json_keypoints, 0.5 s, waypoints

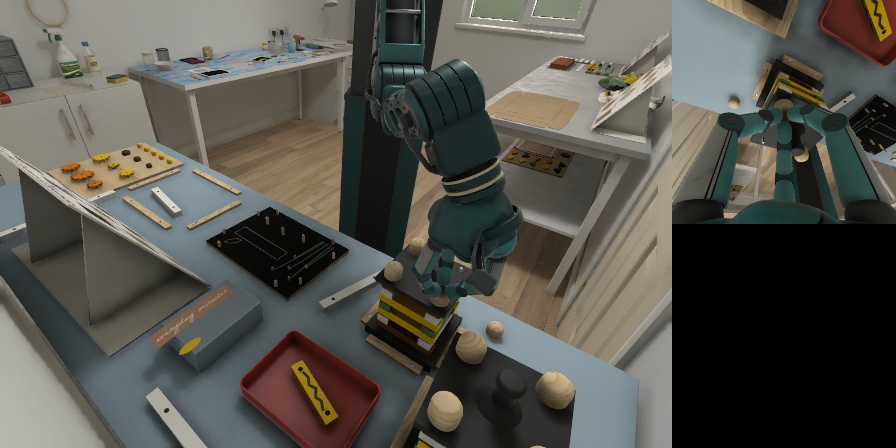R 538 154 164, -12 -5 -99, -47 -88 10, 8, tips 0 -11 151, 12 7 153, -11 6 151. Base. Camera 900 75 501, -80 -16 -58, -23 97 3
{"arm": {"points": [551.9, 159.2, 282.8, 544.5, 166.2, 162.4, 531.2, 141.3, 165.1], "thumb": [0.0, -11.3, 151.0], "index": [11.8, 6.8, 152.8], "middle": [-10.8, 6.2, 151.0]}, "base": [0.0, 0.0, 0.000]}

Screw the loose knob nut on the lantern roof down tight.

{"arm": {"points": [552.2, 158.6, 283.4, 531.2, 171.6, 164.3, 545.2, 135.3, 164.2], "thumb": [0.0, -16.7, 152.8], "index": [15.5, 8.8, 152.1], "middle": [-14.6, 8.3, 152.7]}, "base": [0.2, 0.0, 0.000]}
